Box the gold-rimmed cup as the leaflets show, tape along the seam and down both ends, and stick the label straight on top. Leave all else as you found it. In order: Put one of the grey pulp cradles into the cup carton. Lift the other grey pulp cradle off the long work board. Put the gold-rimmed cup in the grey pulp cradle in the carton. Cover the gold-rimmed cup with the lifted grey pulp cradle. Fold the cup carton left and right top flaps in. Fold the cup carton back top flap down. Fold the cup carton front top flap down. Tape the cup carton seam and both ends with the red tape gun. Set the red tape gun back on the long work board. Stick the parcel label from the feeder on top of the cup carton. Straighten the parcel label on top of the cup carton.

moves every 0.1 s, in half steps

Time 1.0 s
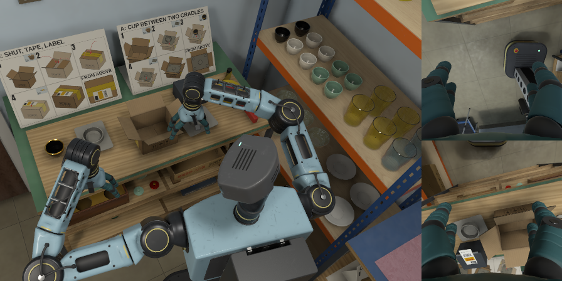C554 R511763452500600500404500473112t519434631i519566631m481566631r481434631e586719437 L441763384500600500596500527112t519566631i519434631m481434631r481566631e427742317

R504498499 L502498499
R504494499 L502492499
R502480499e497482499 L504480499e501482502
R502462499e497462499 L504460499e500462500
R501444497e497446499 L504444499e500446500
R503436497e497440499 L503436497e499438503
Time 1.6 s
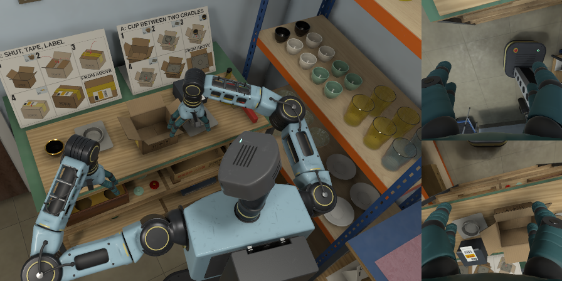C554 R511759452500600500404500473112t519434631i519566631m481566631r481434631e586714437 L441759384500600500596500527112t519566631i519434631m481434631r481566631e427737318

R503436497e497442499 L503436497e499440503
R504446499e498446501 L502446499e500444500
R502464499e498462501 L502464499e499460496
hold
hold
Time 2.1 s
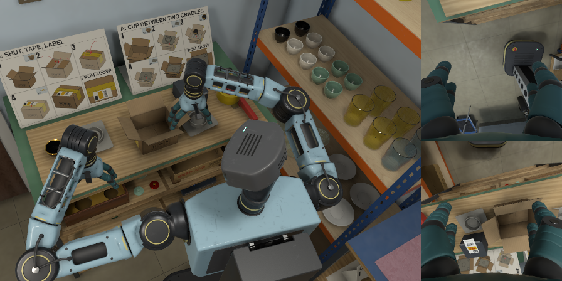C554 R511749452500600500404500473112t519434631i519566631m481566631r481434631e586705437 L441749384500600500596500527112t519566631i519434631m481434631r481566631e427727317

hold
hold
hold
B505500505
B516500515
B529500526
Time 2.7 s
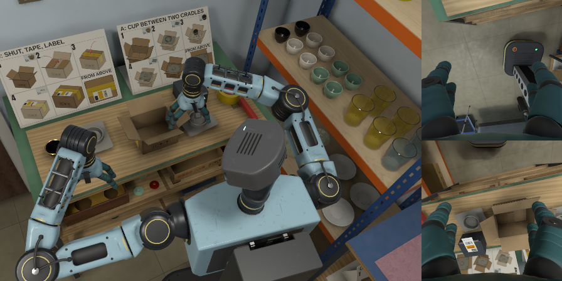C554 R509748453500600500404500471112t519434631i519566631m481566631r481434631e583705441 L440748384500600500596500529112t519566631i519434631m481434631r481566631e427727318

B539500535
B545501541
B548501543
B546501541
B539501535
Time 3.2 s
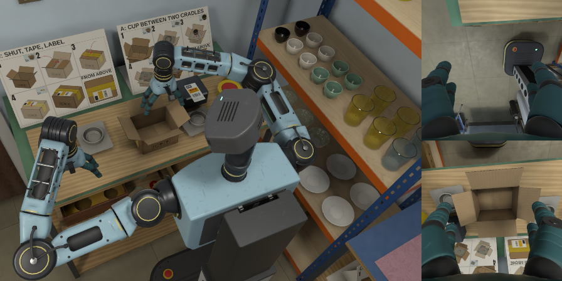C554 R484749469500600500410500457112t519434631i519566631m481566631r481434631e560705466 L427749391500600500590500543112t519566631i519434631m481434631r481566631e424727322

R506496494 B529501527
B517500516
hold
hold
hold
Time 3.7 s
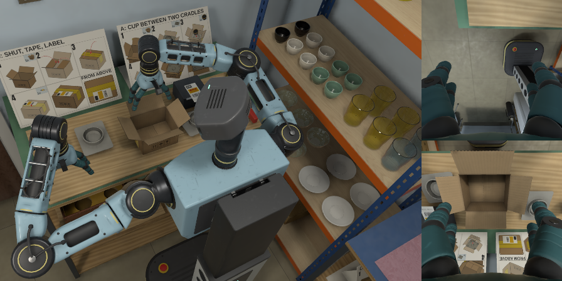C554 R476748472500600500412500452112t519434631i519566631m481566631r481434631e552704475 L422748391500600500588500547112t519566631i519434631m481434631r481566631e423727322

hold
hold
hold
hold
hold
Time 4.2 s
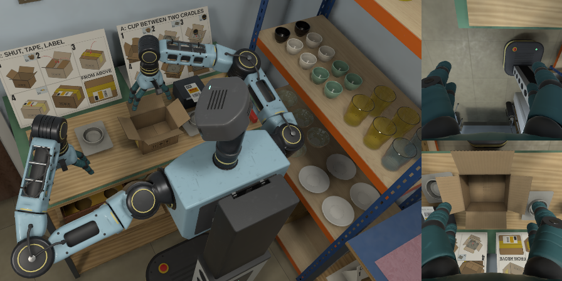C554 R475749473500600500412500452112t519434631i519566631m481566631r481434631e552704474 L422749391500600500588500547112t519566631i519434631m481434631r481566631e423727323

hold
hold
hold
hold
R501500502499500504500
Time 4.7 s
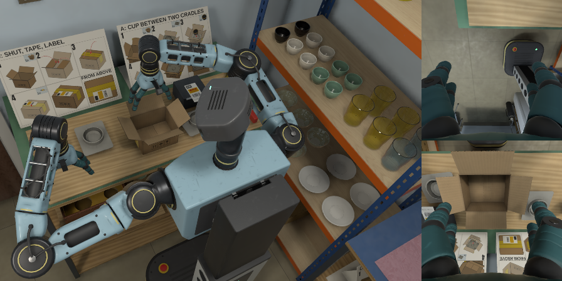C554 R476749473500600500412500452112t519434631i519566631m481566631r481434631e552704474 L422749391500600500588500547112t519566631i519434631m481434631r481566631e423727323

R498504507499500509500
R493510515498502518500
R490516525496502527500
R485518535495502535500e545522527
R483520542494502544500e557526531
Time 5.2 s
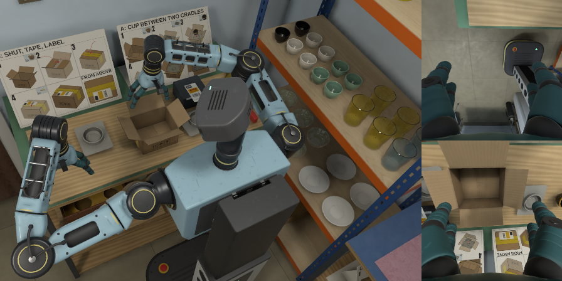C554 R473751476488599498412489453112t519434631i519566631m481566631r481434631e556707477 L422749391500600500588500547112t519566631i519434631m481434631r481566631e423727323

R481518549494504555500e571532535
R481514555494506563500e588542535
R487506560497508571500e600546533
R494496563500508578500e615554528
R508482565502508586500e625552520
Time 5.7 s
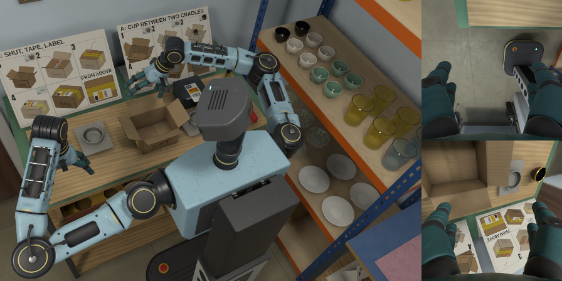C554 R468753487449586497423452457112t519434631i519566631m481566631r481434631e573715484 L422749391500600500588500547112t519566631i519434631m481434631r481566631e423727323

R525468566504510592500e641556509 Le499502503
R544450561508510597500e650556495 Le499500503
R565430554514514601500e656552480
R578400547519516604500e646546469 Le500496500
R571362533520514607500e613534467
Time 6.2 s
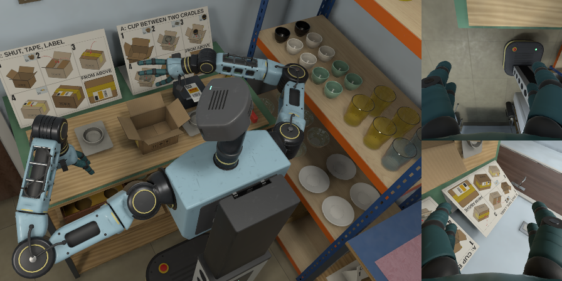C554 R475742499408538507463418457112t519434631i519566631m481566631r481434631e601724483 L422749391500600500588500547112t519566631i519434631m481434631r481566631e423728323

R547334507519500605500e568516477 Le502494499
R523330469516480594500e524504490
R511348422514454578500e498496501 Le499498503
R510380382515432556500e485494505 Le499500503
R519426354517414532500e479492507 Le499498503
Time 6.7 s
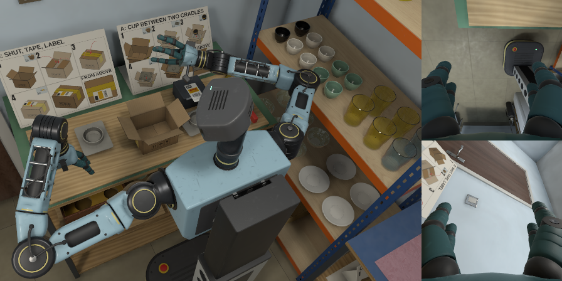C554 R480710493403478495521417449112t519434631i519566631m481566631r481434631e609726481 L422749391500600500588500547112t519566631i519434631m481434631r481566631e423727323

R530480342520406504500e477490508 Le500496500
R540536347524404473500e475488508 Le500498500
R547586365529410443500e474486511
R553626397533424417500e474488509 Le499504503
R561654439537442398500e474486509
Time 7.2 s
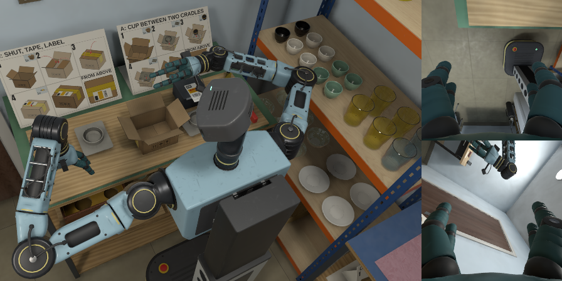C554 R488716464422497438538418456112t519434631i519566631m481566631r481434631e605724482 L422749391500600500588500547112t519566631i519434631m481434631r481566631e423727323

R568666483542466384500e475486508
R576666524547488378500e477486508
R580654561551510379500e475484507
R582634590553528384500e475484507
R582610609555542394500e477486506
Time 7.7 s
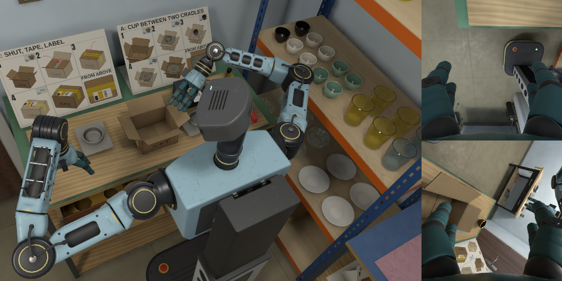C554 R502749467454565440479426436112t519434631i519566631m481566631r481434631e602722483 L422749391500600500588500547112t519566631i519434631m481434631r481566631e423728323

R581582618556552405500e479488505
R577558617554556418500e480488505
R570536611552558431500e482490504
R564520601550556443500e484490503
R555508585544550455500e486492503
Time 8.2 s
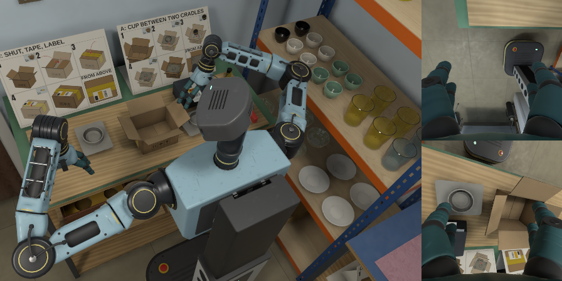C554 R518762490485597479426475437112t519434631i519566631m481566631r481434631e599720484 L422749391500600500588500547112t519566631i519434631m481434631r481566631e423727323

R545500569537542466500e486492503
R534496550528532476500e488494502
R522496533520522485500e492494501
R512496517e496498501 Le499498498
hold
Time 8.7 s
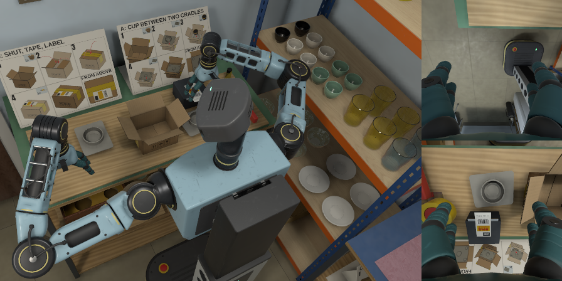C554 R524763501500600499412499452112t519434631i519566631m481566631r481434631e598719484 L422749391500600500588500547112t519566631i519434631m481434631r481566631e423728323

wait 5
R504498499
hold
hold
hold
L501500504503502501500
L498504513507504502500
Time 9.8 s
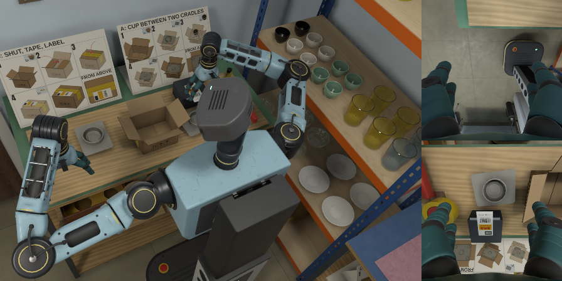C554 R524762501500600500412500453112t519434631i519566631m481566631r481434631e598719484 L422749391500600500588500547112t519566631i519434631m481434631r481566631e423727323

R503500497 L494508525511508502500
L488510540518512504500e496510508
L483512555523516507500e494508513
L477514569530520509500e494512513
R502498499 L473516581534526514500e494510513
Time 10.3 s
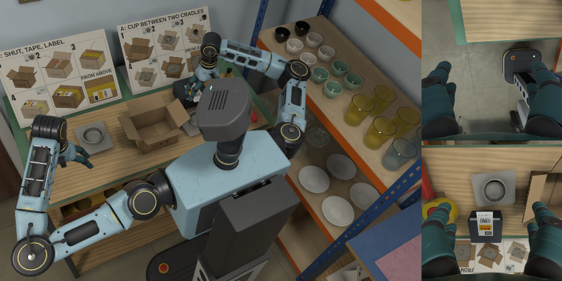C554 R525762501500600500412500453112t519434631i519566631m481566631r481434631e598719484 L419751400498599512592497540112t519566631i519434631m481434631r481566631e422728324

L469514593540530518500e493516515
L464510603545536525500e493516515
L459506614549540532500e492518520
L455500621550546540500e491516518
L455494626552550548500e492518520
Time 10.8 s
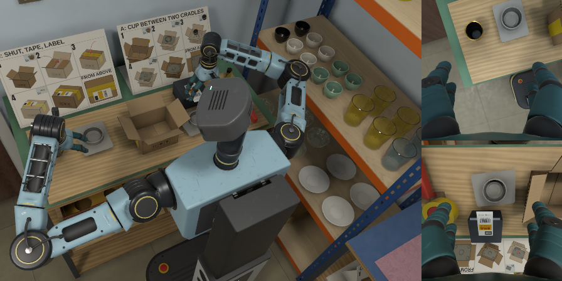C554 R525762501500600500412500453112t519434631i519566631m481566631r481434631e598719484 L412753421490591540599504516112t519566631i519434631m481434631r481566631e420730328

L458486629554554558500e491516524
L460476628553558568500e491520524
L468468627552562577500e490516527
L479460622552564588500e491514524
L491454615550566597500e491512524
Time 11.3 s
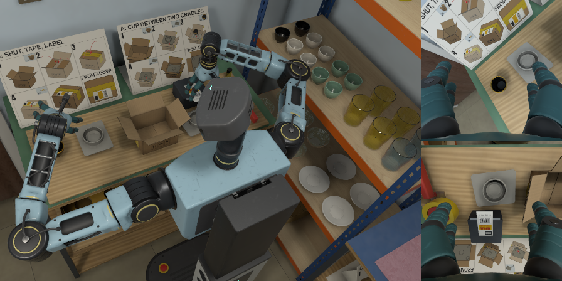C554 R525762501500600500412500453112t519434631i519566631m481566631r481434631e598719484 L403749448478564573587546486112t519566631i519434631m481434631r481566631e418731333

L506446608549566606500
L508422603558564618500e491518529
L511384600574558629500e491534541
L528356592587558635500e491548554
L565354579587560637500e491550571
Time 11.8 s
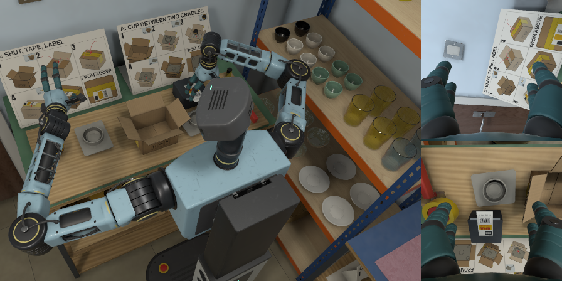C554 R525762501500600500412500453112t519434631i519566631m481566631r481434631e598719484 L403734467481517597530595489112t519566631i519434631m481434631r481566631e416735339

L613384565580566640500e490548588
L659432555566574642500e492540598
L689492545548582644500e492524606
L698550533529586646500e494508612
L683604521512588646500
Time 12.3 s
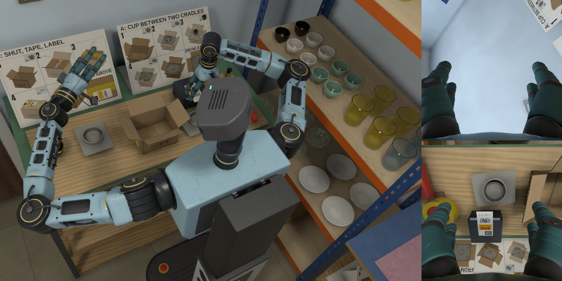C554 R525762501500600500412500453112t519434631i519566631m481566631r481434631e598719484 L432717480544477587444569546112t519566631i519434631m481434631r481566631e414742357

L649644510495586646500
L602668496480580644500
L547672484469574642500
L493660475460564636500
L447636468455552628500
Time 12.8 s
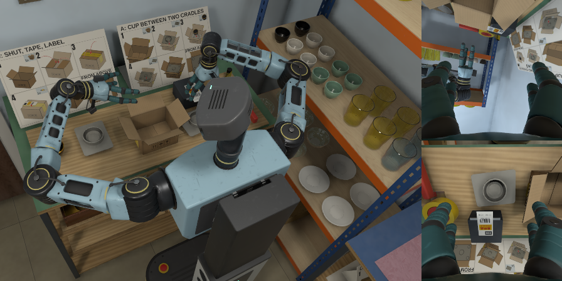C554 R525762501500600500412500453112t519434631i519566631m481566631r481434631e598719484 L452749480574546549439514578112t519566631i519434631m481434631r481566631e415735376

L415604464452540618500
L393568461452528607500
L387536461455520596500
L390510464457512585500
L403492466463506572500
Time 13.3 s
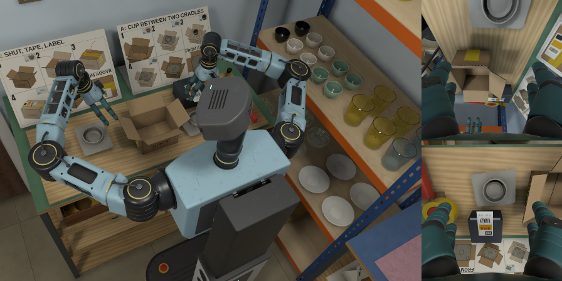C554 R525762501500600500412500453112t519434631i519566631m481566631r481434631e598719484 L432765472529595515452501588112t519566631i519434631m481434631r481566631e417724387

L421482472472502558500
L442482478479500543500
L465486485486500528500
L484492491
L494494496
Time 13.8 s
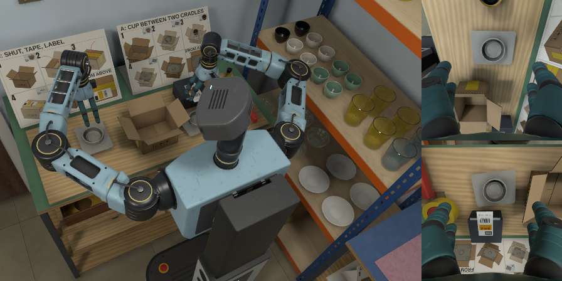C554 R525762501500600500412500453112t519434631i519566631m481566631r481434631e598719484 L420763467501600500453500588112t519566631i519434631m481434631r481566631e419718391

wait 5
L503498497
hold
hold
L503498497
hold
hold
R501502497t500501500i500499500m500499500r500501500 L501502497t500499500i500501500m500501500r500499500
